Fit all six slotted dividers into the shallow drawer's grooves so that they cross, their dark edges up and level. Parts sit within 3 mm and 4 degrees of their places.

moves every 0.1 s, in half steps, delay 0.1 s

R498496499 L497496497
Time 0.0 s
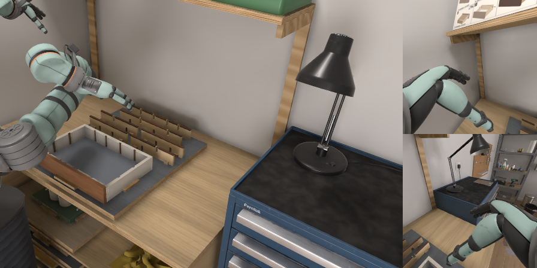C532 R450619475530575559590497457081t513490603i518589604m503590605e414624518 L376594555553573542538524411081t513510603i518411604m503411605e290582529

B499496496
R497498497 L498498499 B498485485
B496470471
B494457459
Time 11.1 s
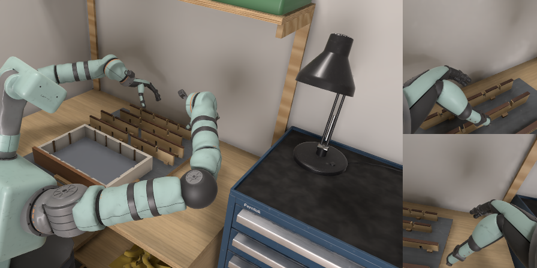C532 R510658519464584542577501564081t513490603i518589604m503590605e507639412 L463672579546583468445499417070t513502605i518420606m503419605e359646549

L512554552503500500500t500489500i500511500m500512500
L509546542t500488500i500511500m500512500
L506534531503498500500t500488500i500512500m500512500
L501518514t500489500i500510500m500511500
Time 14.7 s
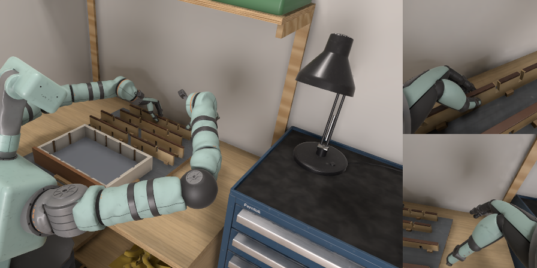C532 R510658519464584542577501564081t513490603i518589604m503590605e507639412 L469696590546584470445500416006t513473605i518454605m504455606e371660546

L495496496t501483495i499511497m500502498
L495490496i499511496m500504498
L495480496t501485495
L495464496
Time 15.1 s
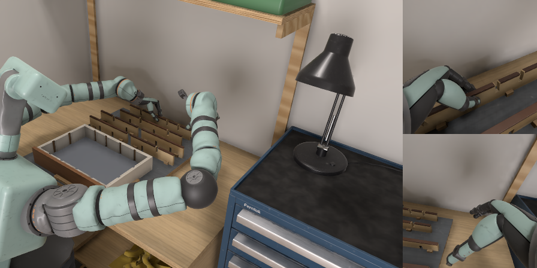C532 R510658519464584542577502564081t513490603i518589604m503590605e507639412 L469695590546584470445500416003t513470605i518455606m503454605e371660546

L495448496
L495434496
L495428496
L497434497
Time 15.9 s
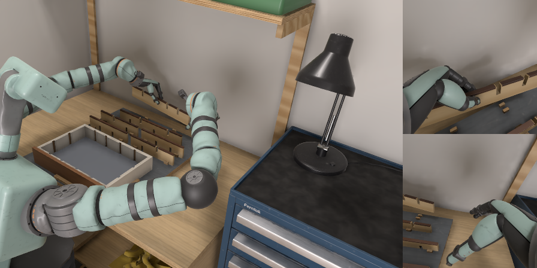C532 R510658519464584542577501564081t513490603i518589604m503590605e507639412 L470675589546584470445500416003t512470605i518455606m503453605e373649544

Lt502486495i498512495
L494498495
L486496483500496500500
L477494468500490500500
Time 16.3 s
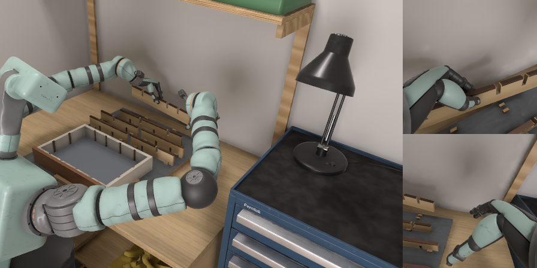C532 R510658519464584542577502564081t513490603i518589604m503590605e507639412 L469675589546584470445500416003t512470605i517455606m503453605e373649544

L474494463500480500500
L474494463500472500500
L476496464500466500500
L477496465497464500500
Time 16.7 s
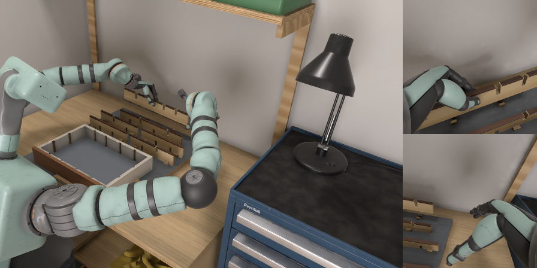C532 R510658519464584542577501564081t513490603i518589604m503590605e507639412 L465674583549584478458501409003t512470605i517455606m503454605e362645548

L477496465497462500500
L477494465500462500500
L477494465500464500500
L479496466499464502500
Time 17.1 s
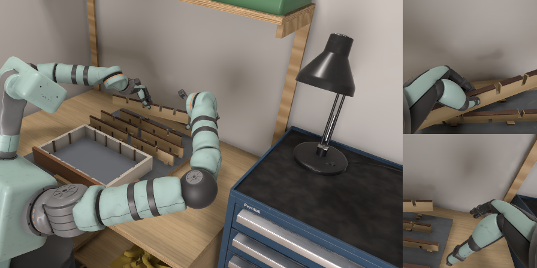C532 R510658519464584542577502564081t513490603i518589604m503590605e507639412 L461674576554584492484501401003t512470605i517456606m503454605e358638547

L479496466499462502500
L480496465499462502500
L480496465499462502500
L480496465499462502500
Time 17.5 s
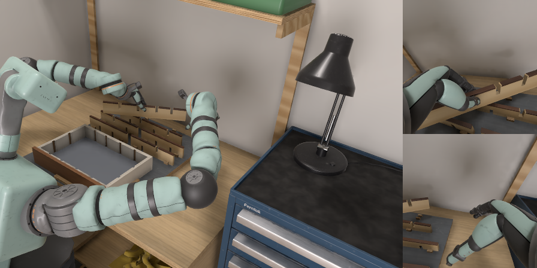C532 R510658519464584542577502564081t513490603i518589604m503590605e507639412 L456674569554584507512500401003t512470605i517456606m503454605e360632545

L480496465499462502500
L480498465499462502500
L480498465499462502500
L480496465499462502500t504486495m501503498
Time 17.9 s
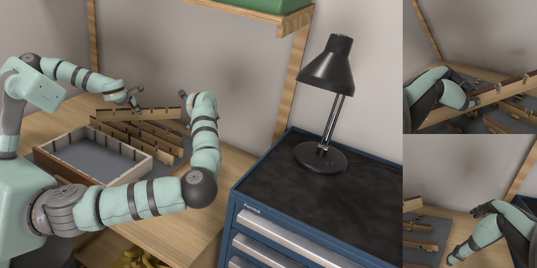C532 R510658519464584542577501564081t513490603i518589604m503590605e507639412 L452674562550584522540500408003t512470605i517456606m503454605e366627540

L481496466499462502500
L481498466499462502500e539494475
L480498465499462502500e541500477
L480496468499462502500e537496474
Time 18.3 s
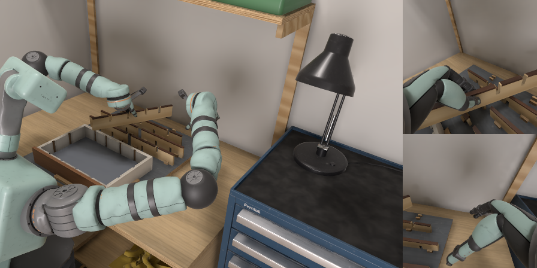C532 R510658519464584542577501564081t513490603i518589604m503590605e507639412 L448674556542584535564500423003t513471605i517455606m504454605e373623535

L480498468499462502500e536492470
L481498466499464502500e535490467
L481498466499464502500e534490466
L480494468500462500500e531490466
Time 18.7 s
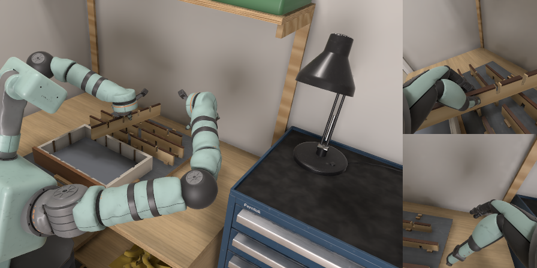C532 R510658519464584542577502564081t513490603i518589604m503590605e507639413 L444674549530584545583500444003t513471605i517455606m504454605e380620528

L480496468500462500500
L480498468499462502500
R497496500 L480498468499464502500
L482496469500464500500e523498472
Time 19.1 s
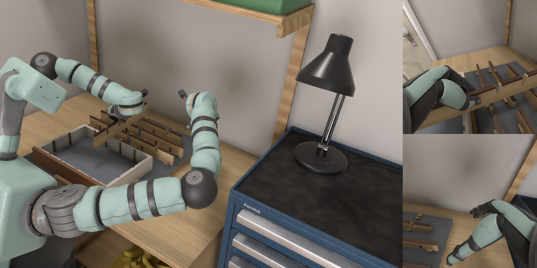C532 R510658519464584542577501564081t513490603i518589604m503590605e507639413 L439674542516584552595501470003t513471605i517455606m504454605e386618522

L480496470500462500500e519498474
L479496469500462500500t502486495i499513494m499503499e521500475
L479498469500464500500e519500477
L480498470498464499500e518500479
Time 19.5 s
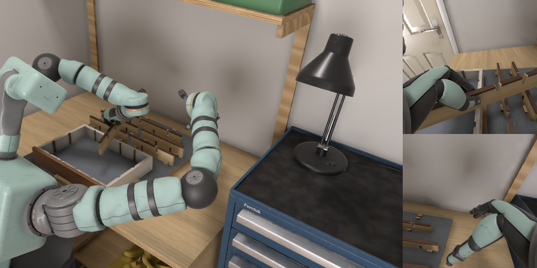C532 R510658519464584542577501564081t513490603i518589604m503590605e507639413 L435674536501584554600501498003t512471605i516456606m504454605e390617516

L480496470498462499500t504486496m500501500e520502480
L480496470499462502500
L480498470499464502500e512506489
L479498469500464500500e507504495
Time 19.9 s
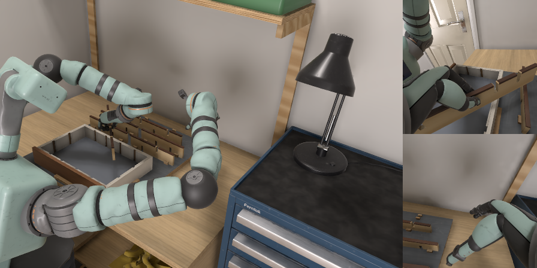C532 R510658519464584542577502564081t513490603i518589604m503590605e507639413 L431673529485584551597501526003t512471605i514456605m503454605e392616512

L478496471500462500500e503504500
L478496471498462499500e502504504
L480498470498464499500t502485495e498508512
L480498470500464500500e490510521
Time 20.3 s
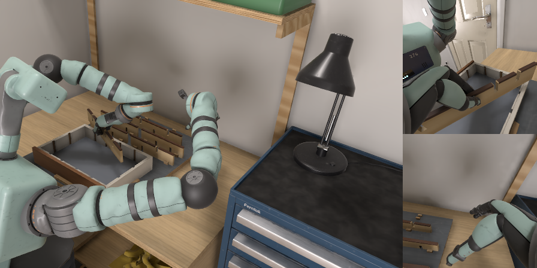C532 R510658519464584542577502564081t513490603i518589604m503590605e507639413 L427673522472585545586501552003t512471605i514456605m503454605e392616512

L479498472500462500500e492510522
L478498471500462500500e488508524
L476498469500462500500e482516537
L476500469498464499500e476524548
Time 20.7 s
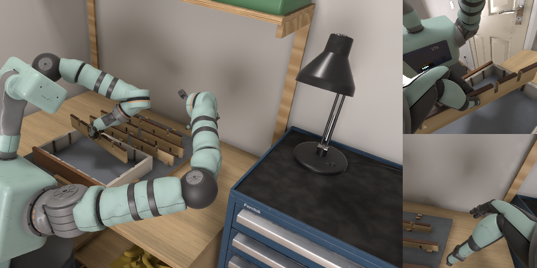C532 R510658519464584542577502564081t513490603i518589604m503590605e507639413 L423674516460585536568501573003t511471605i514456605m503454605e389617517

L473506464497470500500e476526545
L471512460499478502500
L474516465500488500500
L482516475
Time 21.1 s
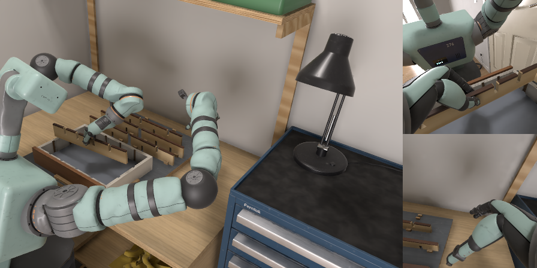C532 R510658519464584542577502564081t513490603i518589604m503590605e507639413 L417675508453585526550501587003t511471605i514456605m503454605e383621527

L489510485
hold
hold
hold
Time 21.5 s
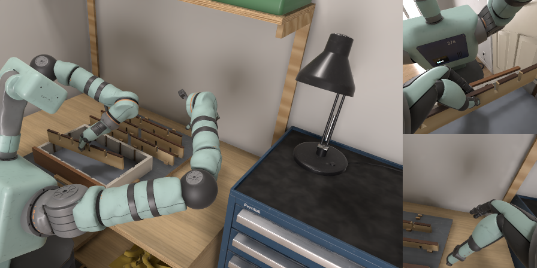C532 R510658519464584542577501564081t513490603i518589604m503590605e507639413 L415678505453585525548501587003t511471605i514456605m503454605e382623529

hold
hold
L496498502
hold
hold
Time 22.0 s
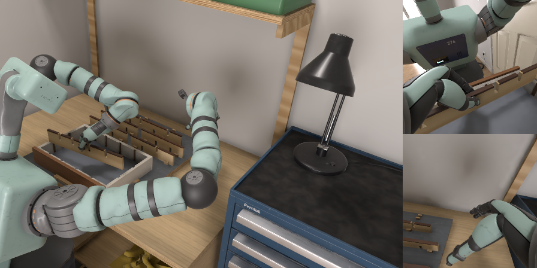C532 R510658519464584542577501564081t513490603i518589604m503590605e507639413 L415678505453585525548501588003t511471605i514456605m503454605e381623529

hold
L497496497500506500500
L495496496502510501500
L494496498502512501500t502486495
L494496498500512500500
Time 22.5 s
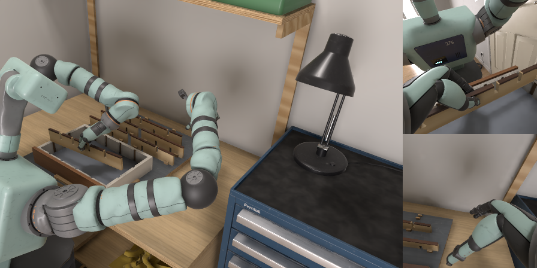C532 R510658519464584542577501564081t513490603i518589604m503590605e507639413 L415678505454584527552501586003t511471605i514456605m503454605e382622528

L494496498500508500500
hold
hold
L497502497503494500500
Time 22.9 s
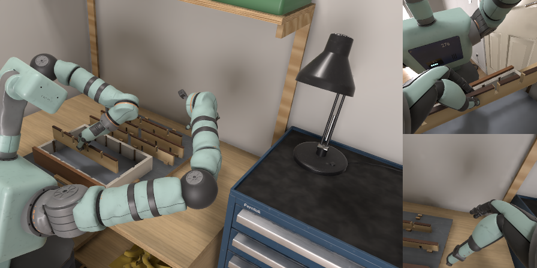C532 R510658519464584542577501564081t513490603i518589604m503590605e507639413 L415678505455584530557501582003t511471605i514456605m503454605e383621527

L497506497504490498500
L496508499
L496508499501498498500
L497508500
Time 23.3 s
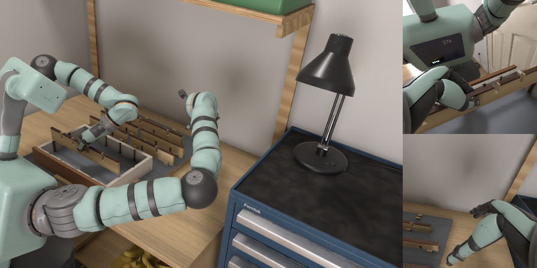C532 R510658519464584542577501564081t513490603i518589604m503590605e507639413 L415679505454584529553499585003t511471605i514456605m503454605e382623528

L496510499
L496508499
L494506500502500501500
L496506499
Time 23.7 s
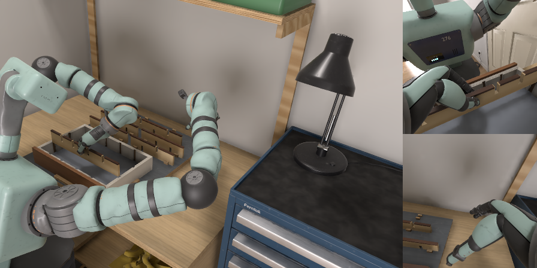C532 R510658519464584542577501564081t513490603i518589604m503590605e507639413 L415682505454584530553499585003t511471605i514456605m503454605e383624529

L498506499
L498506499500500500500
L497506497502500501500
hold
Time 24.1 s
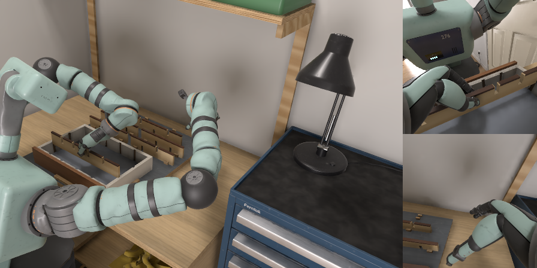C532 R510658519464584542577501564081t513490603i518589604m503590605e507639413 L415684505453583530553499585003t510471605i514456605m503454605e383625529

L496498499500500500500
hold
hold
L498504499502500501500t504483494i502514494m500502499
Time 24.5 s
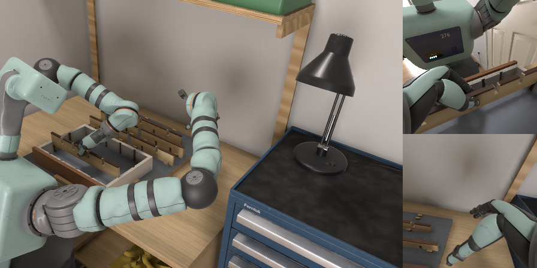C532 R510658519464584542577501564081t513490603i518589604m503590605e507639413 L414684505453583530553499585003t510471605i514456605m503454605e384626529

L500510497t504480493i502516493m500504499
L498514499502500501500t504480492i500515493m500504498
L494514500t502479492i497512495
L494514500
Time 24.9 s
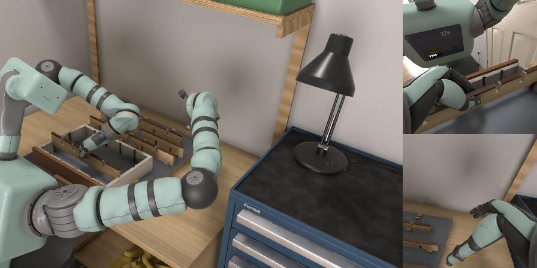C532 R510658519464584542577502564081t513490603i518589604m503590605e507639413 L415686505452582531553499585003t512471605i519457606m503455605e385627529

L494516500
L494518500i498514493
L494520500
L496518499
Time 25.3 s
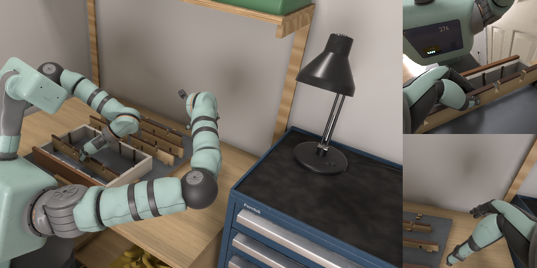C532 R510658519464584542577501564081t513490603i518589604m503590605e507639413 L415690505452582531553498585003t512470605i517456606m502454605e386630530

L497514497t504481492i502517492
L498508499
L498506499t503485495i502514494m501502499
Lt500495499i499505499m500501500
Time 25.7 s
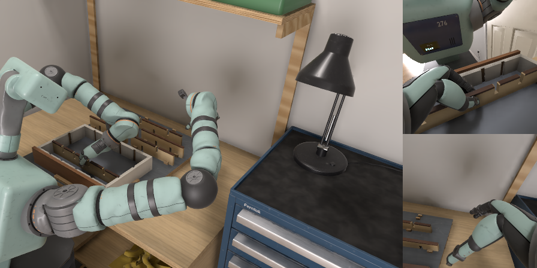C532 R510658519464584542577501564081t513490603i518589604m503590605e507639413 L415694505452582531553499585003t511470604i517456605m502454605e386632530

Lt499500500i497499500m500499500
Lt498501500i496498500
Lt499501500i498497500m500498500
Lt499502500i498496500m500497500
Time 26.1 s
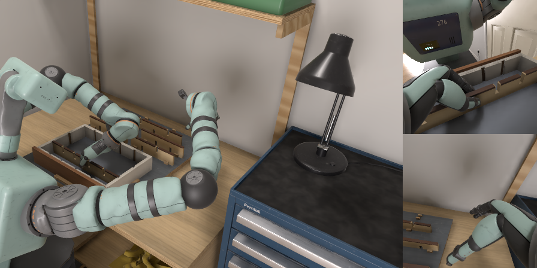C532 R510658519464584542577501564081t513490603i518589604m503590605e507639413 L415694505452582531553498585005t512472605i516455606m503453605e386632530

Lt500504499i498491500m500494500
Lt501508499i500485498m500492500
Lt501505500i502486499
Lt501502500i502494499m501496500
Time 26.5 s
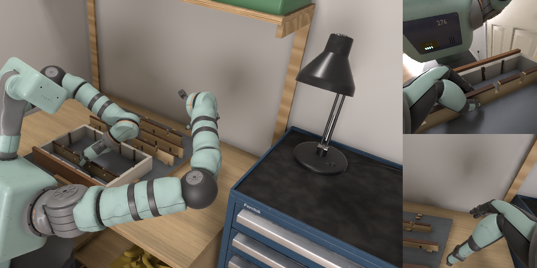C532 R510658519464584542577502564081t513490603i518589604m503590605e507639413 L415694505452582531553498585016t511477604i514449606m503447605e386632530

Lt501499500i503500500
hold
hold
L497474497i501501500
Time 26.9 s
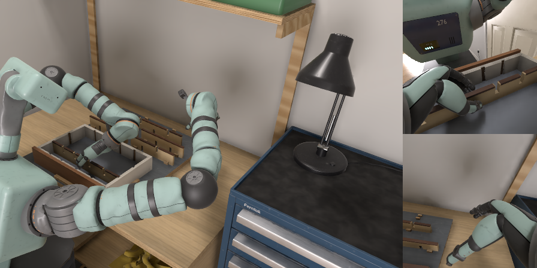C532 R510658519464584542577501564081t513490603i518589604m503590605e507639413 L415694505452582531553498585023t512478604i517443605m504443605e386632530

L498450499500502500500
L505442504500512500500
L509446508500522500500
L512460507500530500500
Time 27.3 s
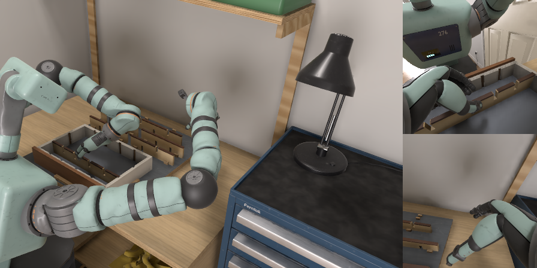C532 R510658519464584542577501564081t513490603i518589604m503590605e507639413 L416685506454582534558499582022t512478604i518443605m504443605e386627528

L512474507500536500500
L514484509500538500500
L514488509500538500500
L512490510498538499500
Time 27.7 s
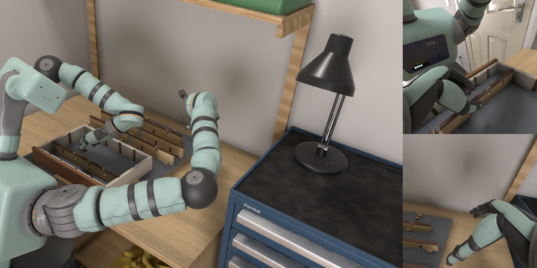C532 R510658519464584542577502564081t513490603i518589604m503590605e507639413 L420680508465582545577499563022t512478604i518443605m504443605e389619519

L514492512500538497500
L514496512501538498500
L514496512500538500500
L515496510498538499500
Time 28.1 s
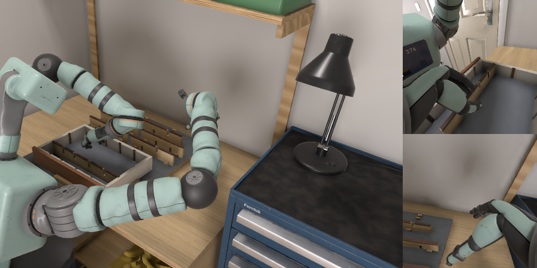C532 R510658519464584542577501564081t513490603i518589604m503590605e507639413 L424679511479583552592499539022t512478604i518443605m504443605e391615512

L514498512498538499500
L514498512500538500500
L514498512500538500500
L514496512500538500500
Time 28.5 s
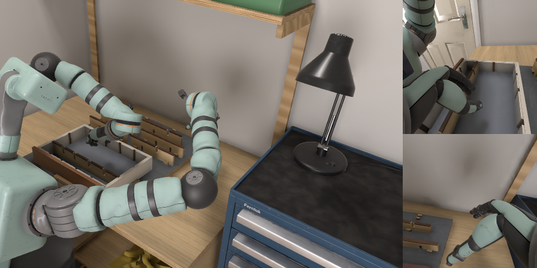C532 R510658519464584542577501564081t513490603i518589604m503590605e507639413 L428679514495583555599499511022t512478604i518443605m504443605e392613507

L515496513500538500500
L514498514498538499500
L513498513498538499500
L514496512500538500500
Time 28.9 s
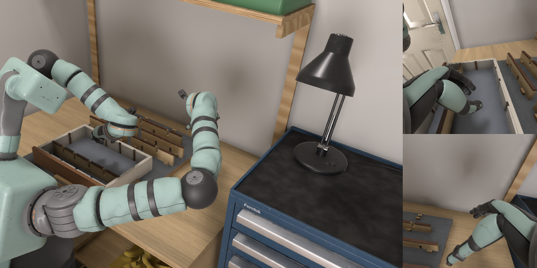C532 R510658519464584542577501564081t513490603i518589604m503590605e507639413 L433679517511584554598499482022t512478604i518443605m504443605e391610506

L515496513500536500500
L515496513498536499500
L514496514498538499500
L514498514500538500500
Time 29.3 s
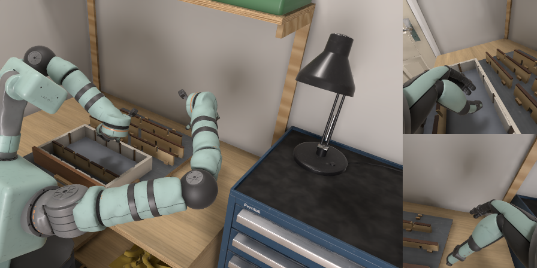C532 R510658519464584542577501564081t513490603i518589604m503590605e507639413 L437679520525584548589499455022t512478604i518443605m504443605e388608508

L514498514500538500500
L514496514500538500500
L514496514500538500500
L514498514500536500500
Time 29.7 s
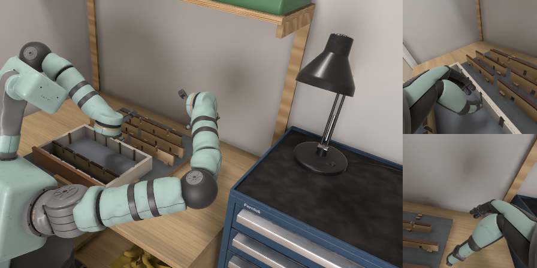C532 R510658519464584542577501564081t513490603i518589604m503590605e507639413 L442679523538584539572500431022t512478604i518443605m504443605e384607511

L516496516500536500500
L516496516500538500500
L514498514500538500500
L517496514500538500500
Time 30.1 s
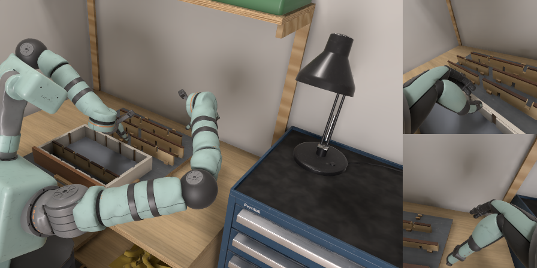C532 R510658519464584542577501564081t513490603i518589604m503590605e507639413 L446679526546585527550500413022t512478604i518443605m504443605e379606516

L517496514500538500500
L516496516500536500500
L516496516500536500500
L516498516500538500500
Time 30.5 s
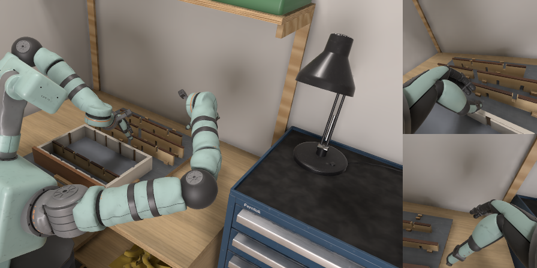C532 R510658519464584542577501564081t513490603i518589604m503590605e507639413 L450679528551585514527500404022t512478604i518443605m504443605e373608522

L516498516500538500500
L517498514500538500500
L517500514500538500500
L517500517500538500500
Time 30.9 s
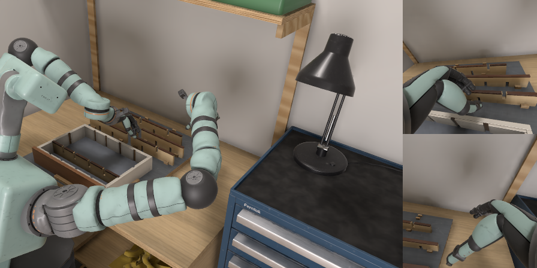C532 R510658519464584542577501564081t513490603i518589604m503590605e507639413 L455679531552585497495500400022t512478604i518443605m504443605e367611529

L517500517500538500500
L517502514500538500500
L517504514498536499500
L518506515498534499500
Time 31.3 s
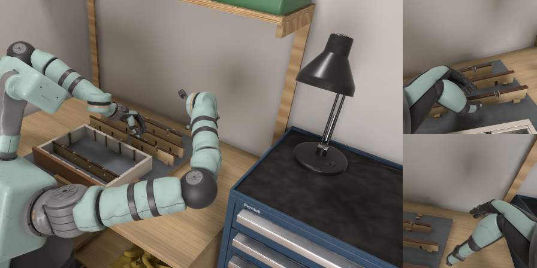C532 R510658519464584542577501564081t513490603i518589604m503590605e507639413 L459680534548586483466500406022t512478604i518443605m504443605e362616536

L518510515500532500500
L520516517501526498500
L520518514501518498500
L509512508
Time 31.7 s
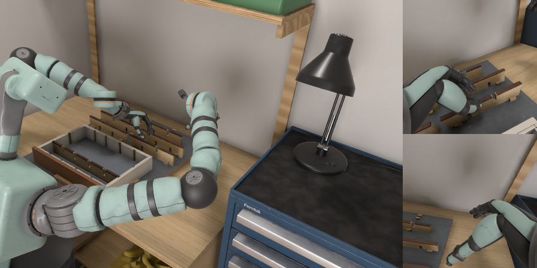C532 R510658519464584542577501564081t513490603i518589604m503590605e507639413 L464684538543586473447500415022t512478604i518443605m504443605e361622540

hold
hold
L497496497
hold
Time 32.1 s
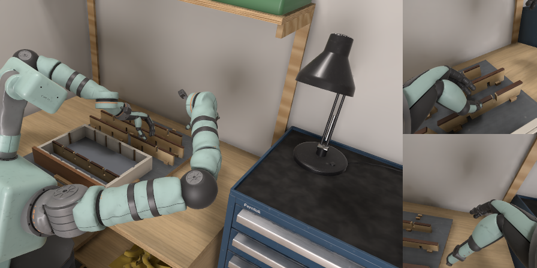C532 R510658519464584542577501564081t513490603i518589604m503590605e507639413 L465685538543586472445500416022t512478604i518443605m504443605e362624540

hold
L504514495
L508532494500502500500
L509536492
L506532492
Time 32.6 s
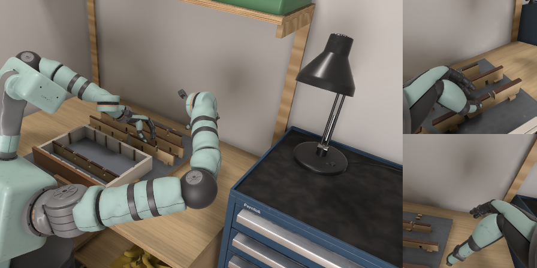C532 R510658519464584542577501564081t513490603i518589604m503590605e507639413 L466689538543586472445500417022t512478604i518443605m504443605e364626541

L505524494
L504518495
L501508496
hold
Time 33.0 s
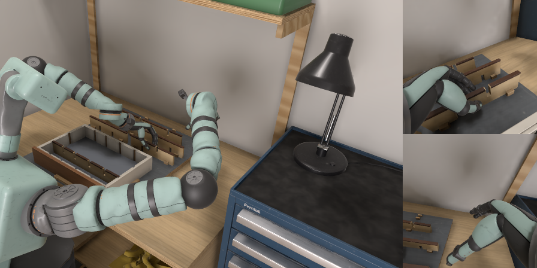C532 R510658519464584542577501564081t513490603i518589604m503590605e507639413 L468695537543586472445500417022t512478604i518443605m504443605e367630541

hold
Lt500498500i500502500m500502500
Lt500495500i500504500m500504500
Li500504500m500504500
Lt500496500i500504500m500505500
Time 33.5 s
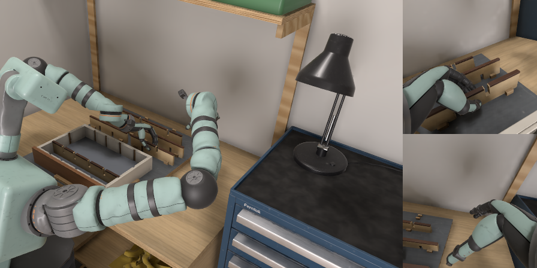C532 R510658519464584542577501564081t513490603i518589604m503590605e507639413 L468696536543586472445500417017t512475604i518446605m504446605e368631541

Lt500496500i500504500m500505500
Lt500496500i500504500m500505500
Lt500496500i500505500m500505500
Lt500496500i500505500m500505500
